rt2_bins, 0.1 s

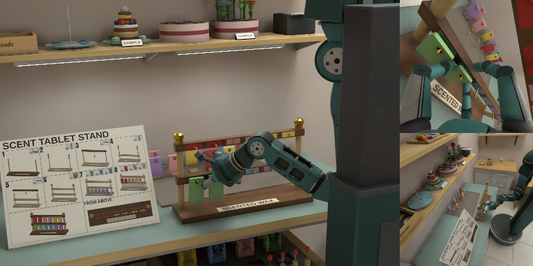R 392 204 120, 87 -1 -49, 24 -87 43, 44, tips 0 -33 152, 21 12 150, -29 17 152. Base. Camera -935 697 667, 91 -31 -28, -33 -94 -3

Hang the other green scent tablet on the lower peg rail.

0 128 128 128 128 128 128 205 128 124 129 128 128 128 125 130 130 128 128 128
